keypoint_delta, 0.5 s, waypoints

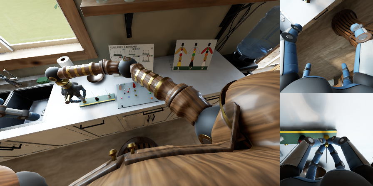R -473 670 375, 0 100 0, -85 0 53, 14, tips 0 -16 179, 17 0 179, 0 17 179, -16 0 179. L -408 265 41, 0 100 0, 90 0 44, 195, tips 0 110 179, 110 0 179, 0 -110 179, -110 0 179. Base. Camera 749, 0 84 54, 100 0 0

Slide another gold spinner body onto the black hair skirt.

R500500500509501494491501506t500494500i505500500m500505500r495500500 L500500500r500500500 B500500500
